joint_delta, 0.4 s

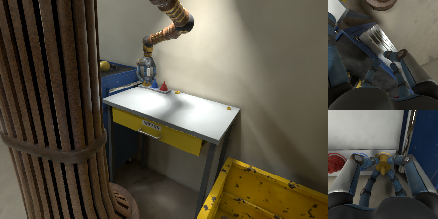R joints 17 73 -104 68 78 -71 25, 755 -23 918, 0 1 -100, 86 50 0, 38, tips 0 -29 178, 29 -1 178, 0 29 178, -28 0 178. L joints 86 78 -115 141 63 -85 51, 398 339 1033, 0 0 -100, -99 14 0, 20, tips 0 14 179, 140 0 161, 0 -26 179, -45 0 179. Torso joints 511. Base. Camera -623 -560 1342, 88 24 -41, 30 -95 8

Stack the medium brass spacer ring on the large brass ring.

R497493500492495505497485t500509496i485499493m502487494r513501494 Lt500500500i500500500m500500500r500500501 B500500500
